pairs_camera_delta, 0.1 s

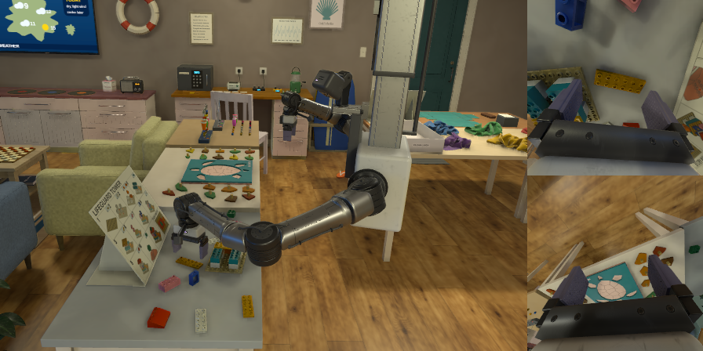R 124 -192 2024, -3 93 36, -25 34 -91, 94. L -254 260 1463, -2 93 36, -93 -15 34, 94. Base. Camera 832, 2 -93 -36

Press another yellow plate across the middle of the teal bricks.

R: position x=+1 y=+1 z=+0 rotation rx=-0.1 ry=+0.0 rz=+0.0 | L: position x=-8 y=+17 z=+12 rotation rx=-0.3 ry=+3.3 rz=+1.7 | base forward=+0 left=+0 turn_left=+0.0
